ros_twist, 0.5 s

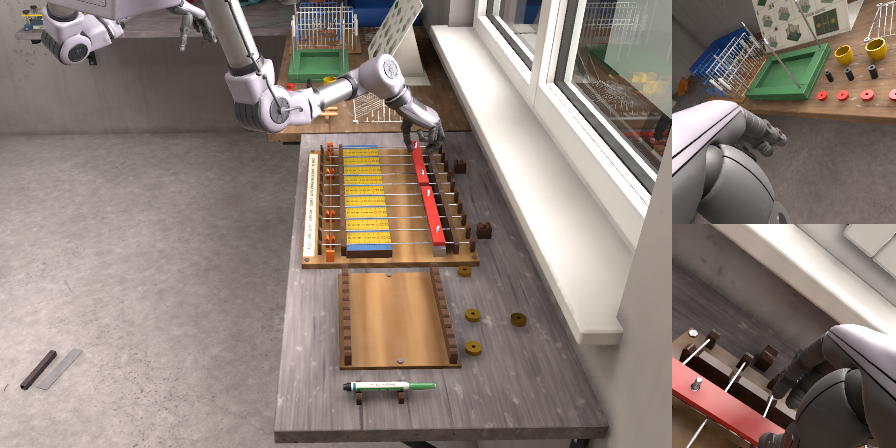R 504 -403 69, 3 2 -100, 64 -77 0, 31, tips 15 24 125, 22 70 126, 5 70 126, -11 40 66, -27 38 60. L 487 386 190, 0 0 -100, -100 0 0, 96, tips 15 12 123, 26 -105 124, 5 -106 125, -16 -106 122, -40 -102 103. Base. Camera -720 -1145 743, 65 54 -53, 63 -78 -1

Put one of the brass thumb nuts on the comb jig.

right_twist: {linear: {x: 0.000, y: 0.000, z: 0.001}, angular: {x: 0.00, y: 0.00, z: 0.00}}
right_gripper: {position: 0.031}
right_thumb: {thumb_x: 0.000, thumb_y: 0.000, thumb_z: 0.000}
right_index: {index_x: 0.000, index_y: 0.000, index_z: 0.000}
right_middle: {middle_x: 0.000, middle_y: 0.000, middle_z: 0.000}
right_ring: {ring_x: 0.000, ring_y: 0.000, ring_z: 0.000}
right_little: {little_x: 0.000, little_y: 0.000, little_z: 0.000}
left_twist: {linear: {x: 0.000, y: 0.000, z: 0.000}, angular: {x: 0.00, y: 0.00, z: 0.00}}
left_gripper: {position: 0.096}
left_thumb: {thumb_x: 0.000, thumb_y: 0.000, thumb_z: 0.000}
left_index: {index_x: 0.000, index_y: 0.000, index_z: 0.000}
left_middle: {middle_x: 0.000, middle_y: 0.000, middle_z: 0.000}
left_ring: {ring_x: 0.000, ring_y: 0.000, ring_z: 0.000}
left_little: {little_x: 0.000, little_y: 0.000, little_z: 0.000}
cmd_vel: {linear: {x: 0.006, y: 0.044}, angular: {z: -0.176}}
